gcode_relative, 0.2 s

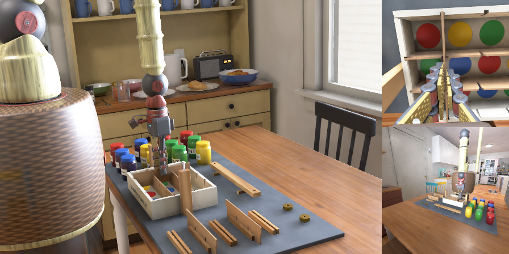R 375 180 85, 0 0 -100, 19 -98 0, 2. Camera 224 -1235 608, 17 95 -26, 98 -20 -7

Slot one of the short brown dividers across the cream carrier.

G91 G1 X-0.3 Y-0.1 Z-4.1 A0.0 B0.0 C0.0 S0.0
